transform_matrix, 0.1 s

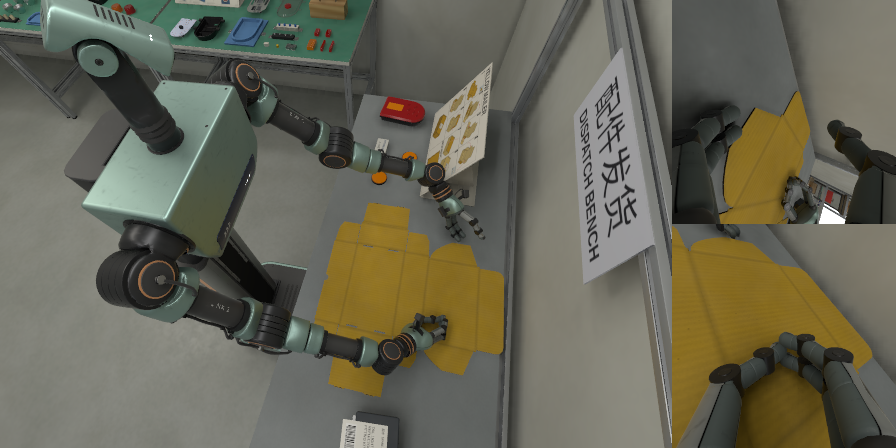R 650 -75 22, 61 63 -48, 79 -44 42, 0, tips 0 -6 145, 12 3 146, -12 3 144. L 714 206 57, 65 -55 -52, 40 -33 86, 91, tips 0 55 145, 12 -53 147, -12 -53 147. Base. Camera 485 -343 1076, -18 44 -88, 97 22 -9
right matrix: -0.048 0.793 0.608 0.650 0.637 -0.444 0.630 -0.075 0.769 0.418 -0.484 0.022; gripper: 0.000; thumb: 0.000 -0.006 0.145; index: 0.012 0.003 0.146; middle: -0.012 0.003 0.144
left matrix: 0.645 0.395 0.654 0.714 0.764 -0.332 -0.554 0.206 -0.002 0.857 -0.516 0.057; gripper: 0.091; thumb: 0.000 0.055 0.145; index: 0.012 -0.053 0.147; middle: -0.012 -0.053 0.147
base: 0.000 0.000 0.000

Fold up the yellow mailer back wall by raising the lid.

right matrix: -0.036 0.802 0.596 0.647 0.642 -0.439 0.629 -0.075 0.766 0.405 -0.499 0.009; thumb: 0.000 -0.005 0.144; index: 0.012 0.002 0.145; middle: -0.012 0.002 0.145
left matrix: 0.646 0.399 0.651 0.716 0.764 -0.333 -0.553 0.193 -0.003 0.855 -0.519 0.053; gripper: 0.092; index: 0.012 -0.054 0.146; middle: -0.012 -0.054 0.146
